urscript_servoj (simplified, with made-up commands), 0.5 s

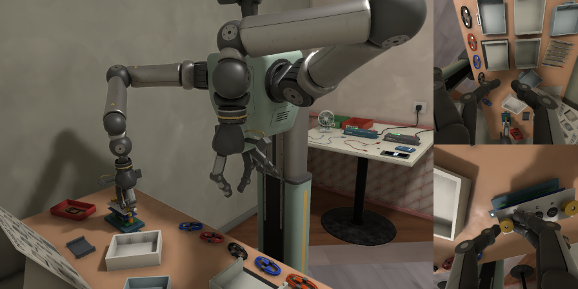R joints 96 42 -122 111 -63 -6 -109, 460 -229 94, 0 -1 -100, -9 -100 1, 19, tips 0 -17 144, 23 21 146, 0 19 146, -23 97 134. L joints 144 60 -131 127 -82 24 -30, 415 323 345, 1 1 -100, 100 0 1, 18, tips 0 18 145, 23 -103 129, 0 -17 147, -23 -103 129. Torso joints 812. Base. Camera 814 805 645, -57 -76 -30, -79 61 -5
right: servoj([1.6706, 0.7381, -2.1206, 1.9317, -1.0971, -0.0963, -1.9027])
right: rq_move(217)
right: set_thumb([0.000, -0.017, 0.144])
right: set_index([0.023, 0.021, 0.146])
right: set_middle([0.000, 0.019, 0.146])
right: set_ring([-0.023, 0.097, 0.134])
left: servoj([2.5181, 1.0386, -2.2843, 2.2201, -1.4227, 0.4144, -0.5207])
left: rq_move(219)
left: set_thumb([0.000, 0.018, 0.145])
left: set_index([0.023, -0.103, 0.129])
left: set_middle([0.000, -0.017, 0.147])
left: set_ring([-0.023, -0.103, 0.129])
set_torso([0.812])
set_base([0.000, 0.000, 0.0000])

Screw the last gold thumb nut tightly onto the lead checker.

right: servoj([1.5662, 0.7510, -1.9734, 1.8930, -1.1874, -0.1278, -0.8474])
right: rq_move(250)
right: set_thumb([0.000, -0.010, 0.141])
right: set_index([0.023, 0.014, 0.144])
right: set_middle([0.000, 0.008, 0.143])
right: set_ring([-0.023, 0.087, 0.141])
left: servoj([2.5167, 1.0396, -2.2852, 2.2202, -1.4217, 0.4125, -0.5211])
left: rq_move(218)
left: set_thumb([0.000, 0.019, 0.144])
left: set_index([0.023, -0.102, 0.128])
left: set_middle([0.000, -0.018, 0.146])
left: set_ring([-0.023, -0.102, 0.128])
set_base([0.000, 0.000, 0.0001])
